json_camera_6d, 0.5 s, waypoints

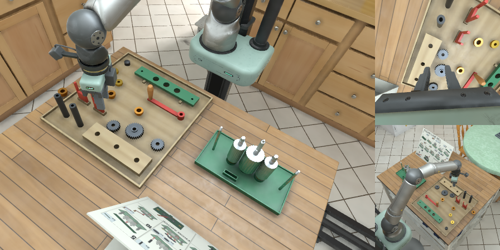R -237 -70 698, -13 57 81, 5 -81 58, 31. Base. Camera 718, 10 -58 -81
{"arm": {"position": [-0.237, -0.070, 0.698], "rotation": [-0.990, -0.117, -0.078, 0.050, -0.811, 0.583], "gripper": 0.031}, "base": [0.000, 0.000, 0.000]}

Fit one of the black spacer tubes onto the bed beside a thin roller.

{"arm": {"position": [-0.337, -0.085, 0.713], "rotation": [-0.994, -0.042, -0.101, -0.025, -0.811, 0.584], "gripper": 0.031}, "base": [0.000, 0.001, 0.000]}
